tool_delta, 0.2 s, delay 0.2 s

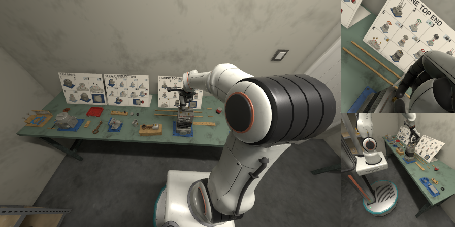R 80 599 558, -1 97 -22, 1 22 97, 0, tips 20 55 155, 26 77 156, 9 63 90, -14 60 80, -31 59 73. Base. Head 3 49. Camera 1632, 0 76 65, 100 0 0

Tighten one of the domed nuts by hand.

R501496504498507538500t507518489i504482489m500501499r500501500l500501499 B500500500 E501500
